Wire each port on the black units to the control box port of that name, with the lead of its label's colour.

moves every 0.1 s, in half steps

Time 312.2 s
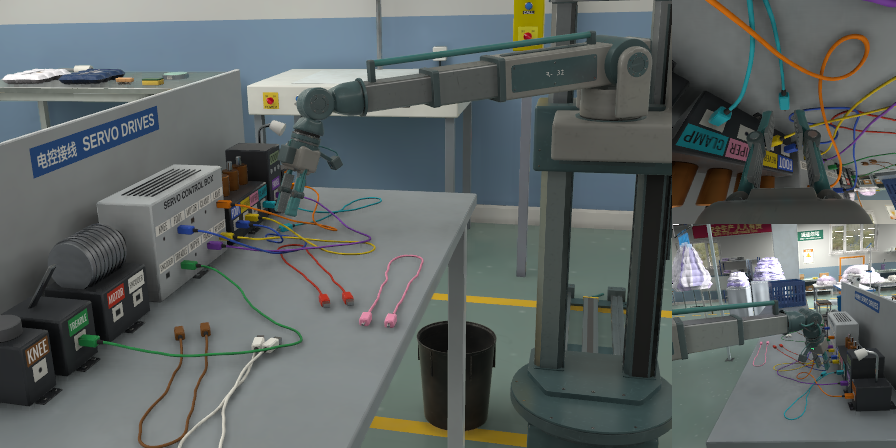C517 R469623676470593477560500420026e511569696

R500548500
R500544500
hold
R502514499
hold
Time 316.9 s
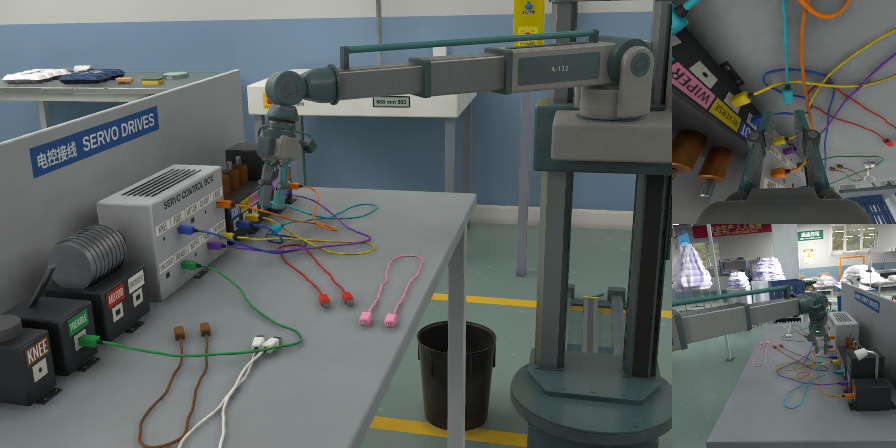C517 R463615658484597479578500438026e496560678

hold
hold
hold
R504520499503500503500
R507540496506500506500
R509552495510500511500
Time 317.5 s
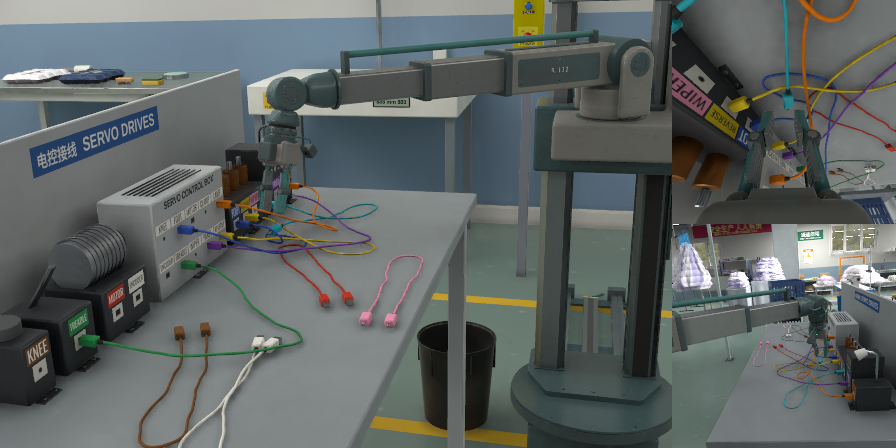C517 R464618658483597481579501438026e497563678

R508550493511498513500
R507542496511498513500
R505532496508498512500
R503518497505498509500
R502508499
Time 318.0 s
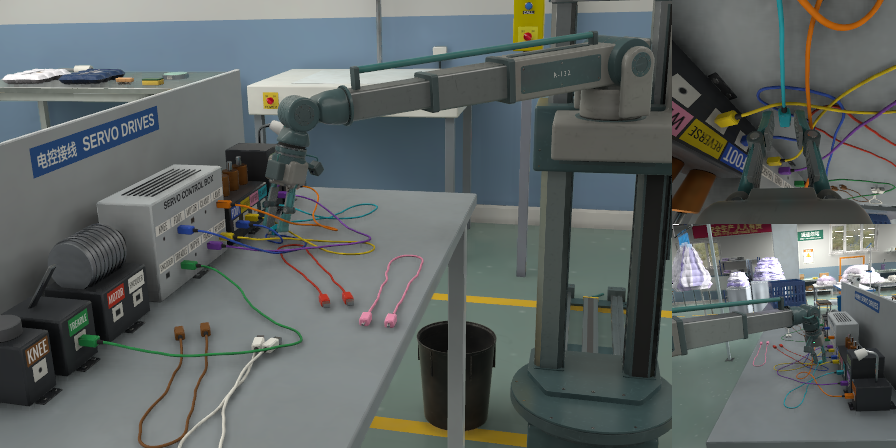C517 R465626657475596487579512440026e502570674

hold
R500502500500500500474
hold
hold
hold
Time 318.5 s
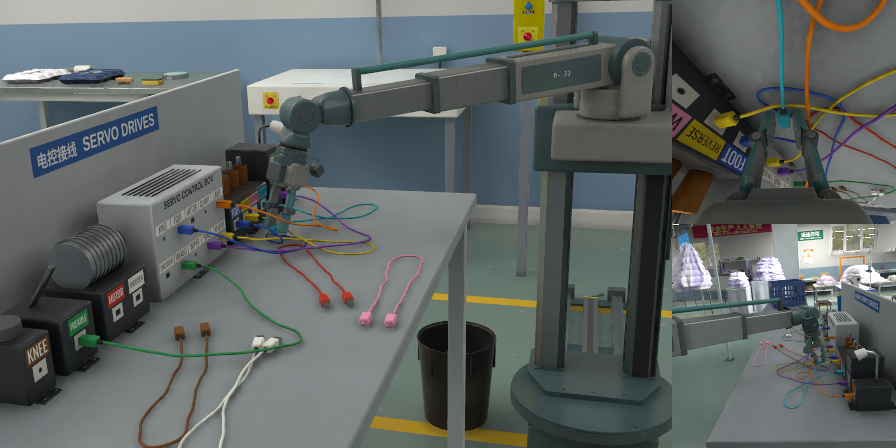C517 R465626657475596487579513440018e502570674

hold
hold
hold
hold
R503480503
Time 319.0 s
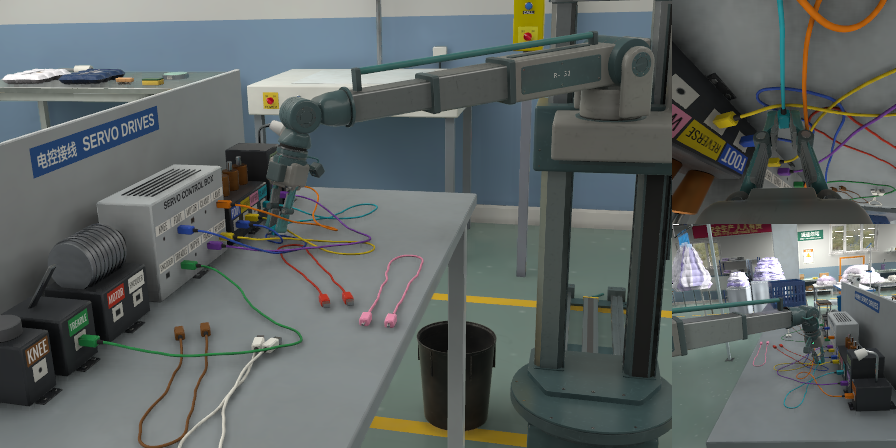C517 R465626657475596487579513440014e502570674

R506456506500502500500
R506426504500508500500
R501410497498518501500
R495414485496530499500
R491428473494540500500
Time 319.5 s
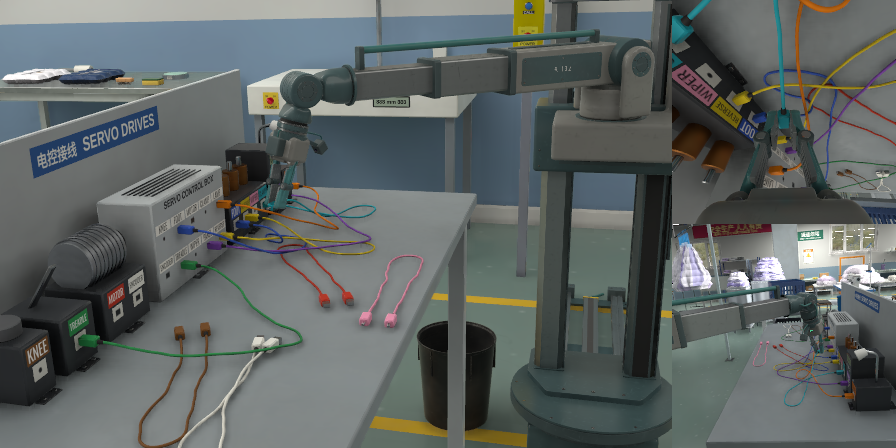C517 R466613657474596488574512434014e504559674

R488446464494544500500
R486456458494546500500
R485466454494548502500
R484472451492548502500
R483476449492548502500
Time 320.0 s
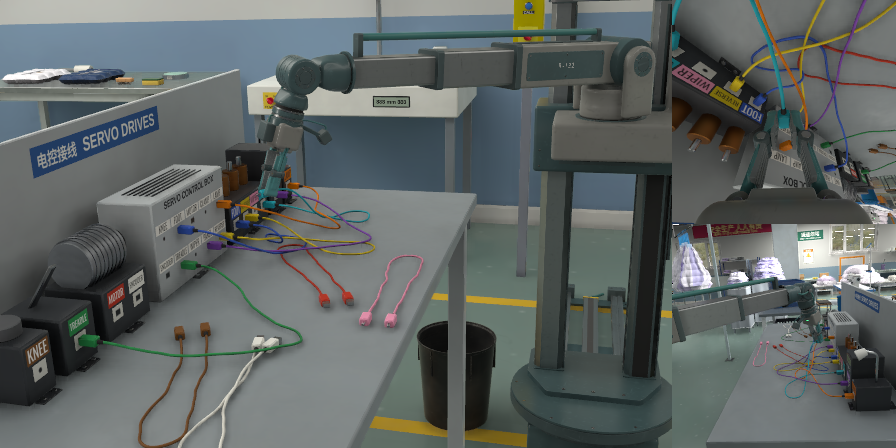C517 R463604648470595493546508412014e502551664

R483478447492548502500
R482482445492548502500
R482486445493548504500
R482490445495548504500
R482494443495548504500
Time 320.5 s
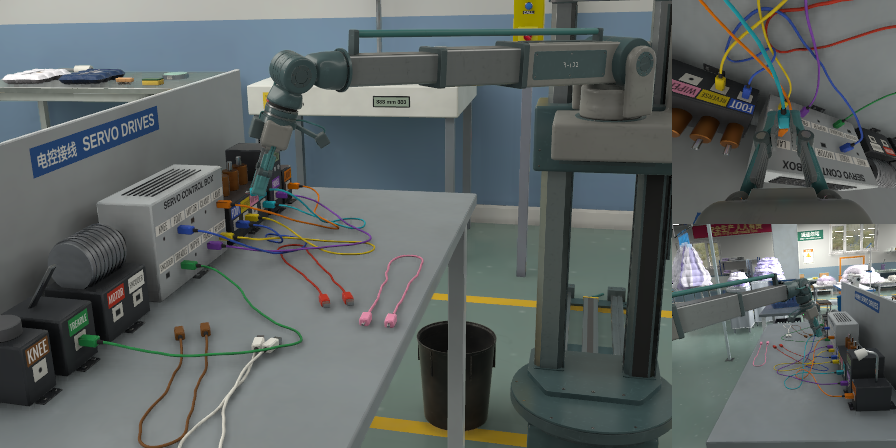C517 R459601637466594500514505401014e500549651

R482496443495550504500
R481500441494550506500
R479504442496548506500
R473510442496546506500
R458520448497538505500
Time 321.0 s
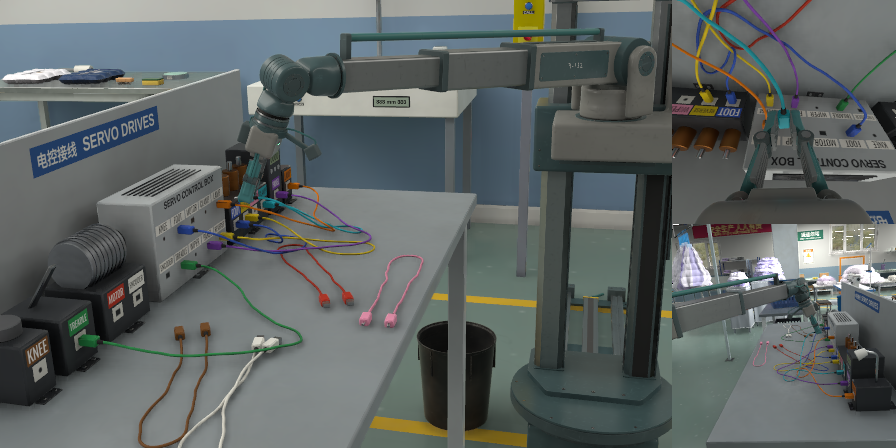C517 R454601625464593508481501402014e496549636

R445528459497528503500
R441530479
R446528494498508501500
R463520503
hold
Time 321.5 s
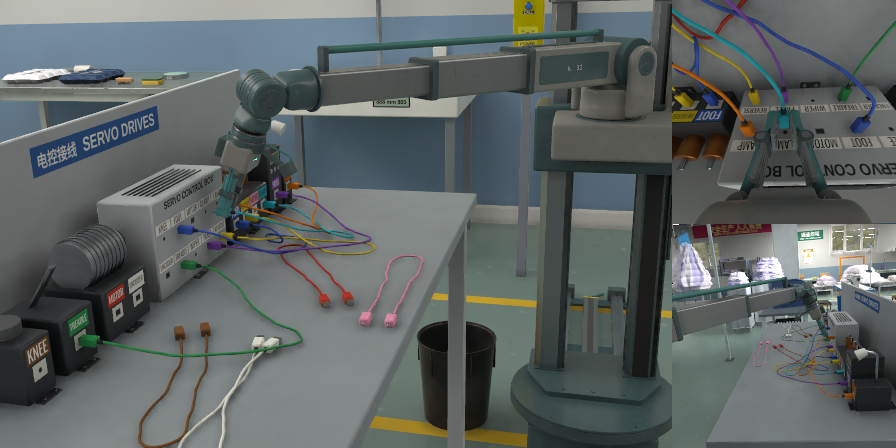C517 R444607622464593511471500404014e486554629

hold
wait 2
R498498501
R494498502
R489498504
R486500502
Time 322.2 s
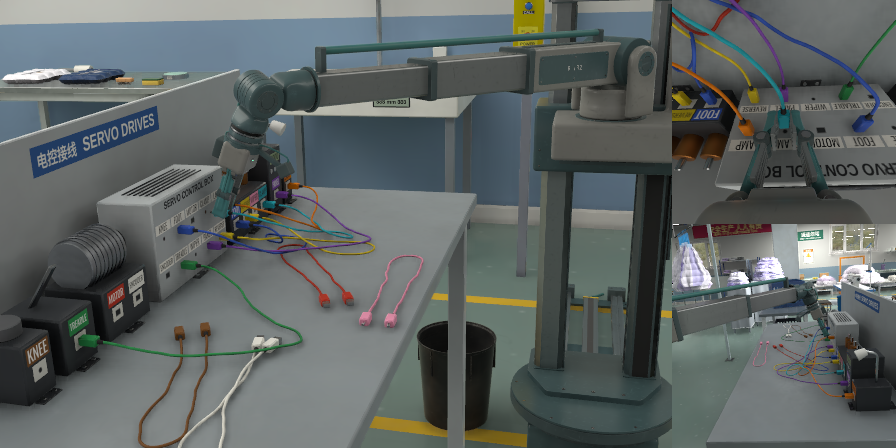C517 R443607622464593511471500404014e485554630

R484500503
R484500503
R485500505
R485500505
R485500505
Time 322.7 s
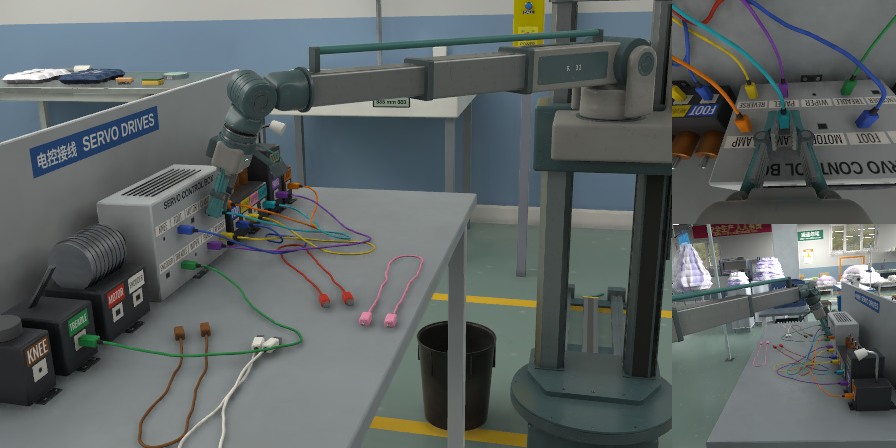C517 R441607623465593511471500404014e482554630

R483500506501500502500
R481500506
R481502506501500504500
hold
hold
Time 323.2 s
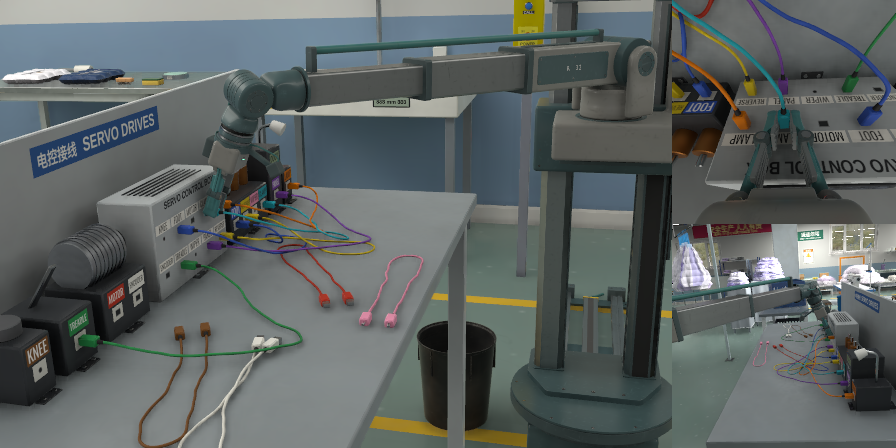C517 R439607623464593511471500404014e480555630

R486500502
hold
hold
R494500502
R502500499500500500500
hold
R502500499
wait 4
R504500499
hold
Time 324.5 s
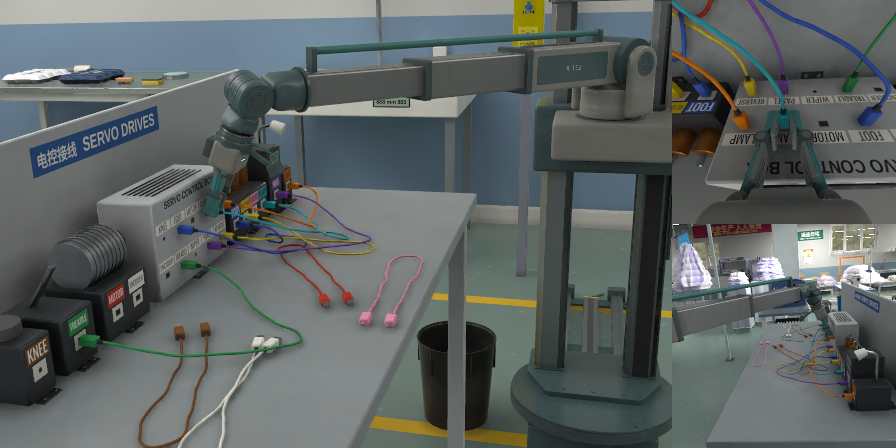C517 R439607623464593511472500404014e481554630

hold
R504500499500500500512
hold
hold
hold
R500500500
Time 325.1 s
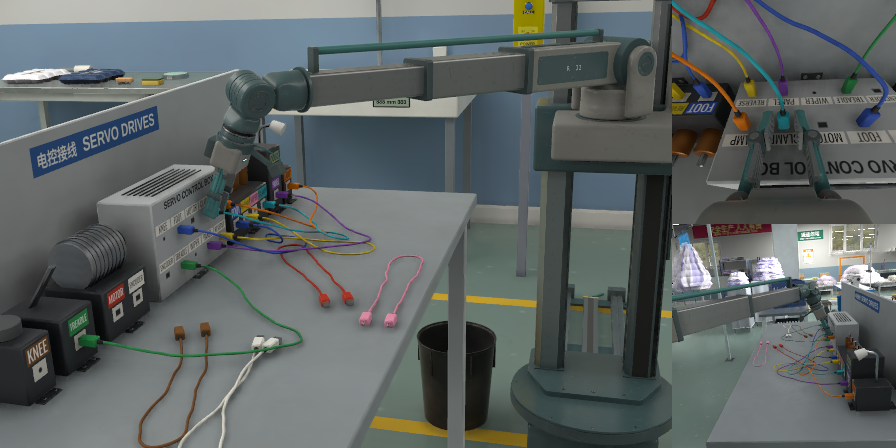C517 R440607623464593511472500404026e481554630

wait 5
R498500501
hold
hold
R513478496
R530460488
R557450467500494500500
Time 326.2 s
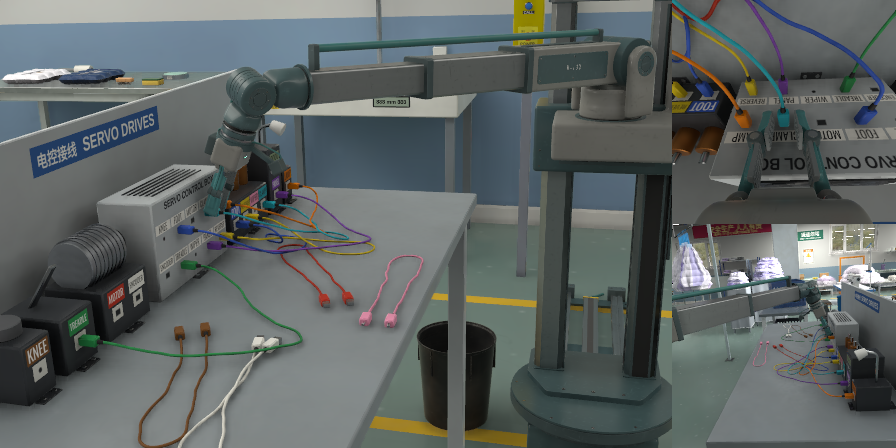C517 R441604623464593511472500404026e483552630

R577458446500488500500
R588476427500474500500
R591496422500464500500
R585510424500456500500
R576516429500452500500
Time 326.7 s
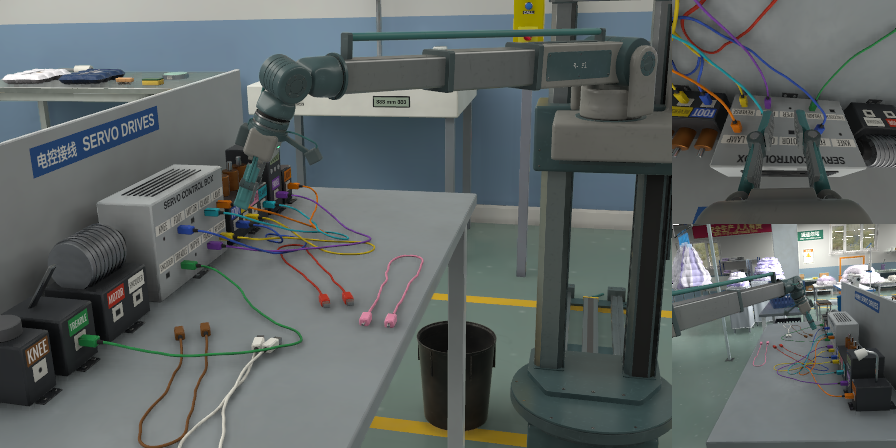C517 R457600610463593505489500401026e498548622

R569518434500452500500
R565518435500450500500
R566518437500450500500
R566518437499450498500
R566518437497452499500
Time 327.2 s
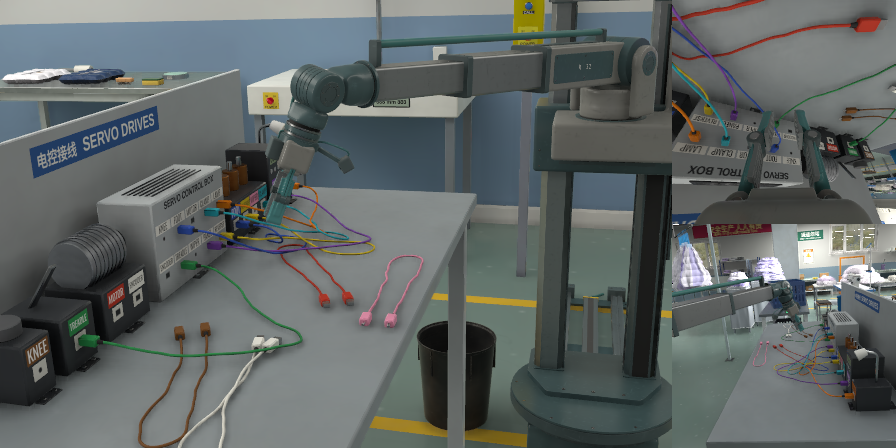C517 R471603597463593492523501403026e511552617

R566518437497452499500
R564520437498452501500
R564520437500450500500
R565520435500450500500
R563518435500450500500
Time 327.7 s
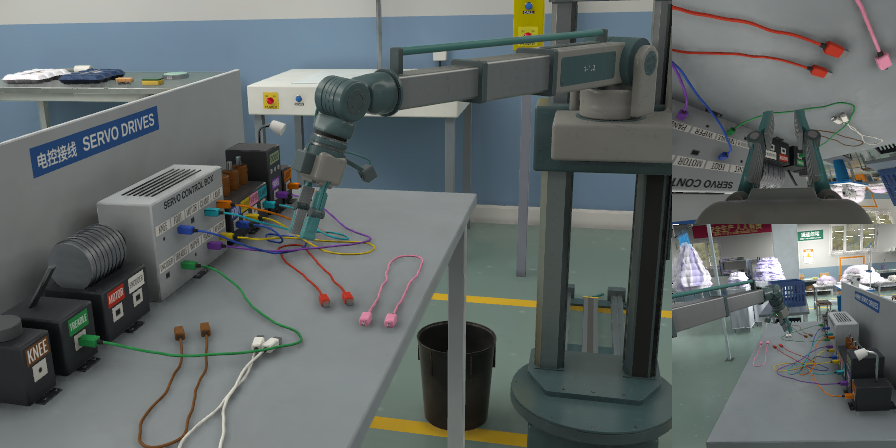C517 R483607584468593480554500416026e520555612

R563518435500450500500
R564518437500452500500
R564518437500452500500
R566518437500452500500
R565518435500450500500
